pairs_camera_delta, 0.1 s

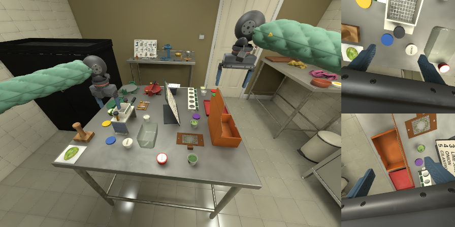R 269 -134 546, 0 78 63, -98 -12 16, 104. L -325 -39 654, 0 78 62, 99 9 -12, 89. Base. Camera 612, 0 -78 -63

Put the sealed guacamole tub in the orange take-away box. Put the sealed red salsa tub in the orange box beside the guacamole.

R: position x=-43 y=+31 z=+1 rotation rx=-0.1 ry=+6.3 rz=+5.0 grip=-24 | L: position x=-29 y=-25 z=+39 rotation rx=+0.4 ry=+2.0 rz=+1.5 grip=-9
